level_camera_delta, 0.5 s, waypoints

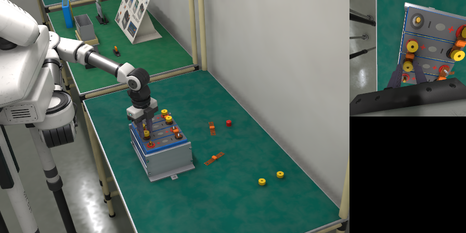R -194 1004 1374, 0 100 -1, 71 1 71, 30. Base. Camera 1160, -5 57 82, 100 8 0

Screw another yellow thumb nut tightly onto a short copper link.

R500500500500500500483
